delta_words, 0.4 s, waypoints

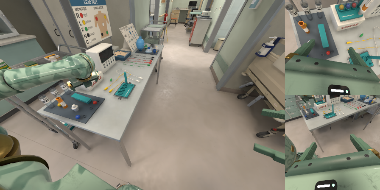R 318 235 113, -61 45 66, 66 -17 73, 110. L -318 325 419, -45 76 47, 72 0 69, 110. Base. Camera 492, 0 70 71, 100 0 0

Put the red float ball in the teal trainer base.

R right 0 L right 3 down 39 near 4 ccw 4 close 39 B500500500
